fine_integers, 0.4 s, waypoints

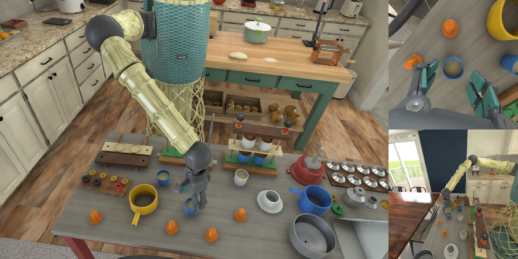R 899 -57 936, -1 1 -100, -97 -23 1, 72. Camera 1343 -193 1674, -73 19 -66, 19 98 7
89872,-5702,93589,-24645,19475,156,7224

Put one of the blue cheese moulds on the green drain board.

89882,-5785,88687,-24640,19462,128,7225
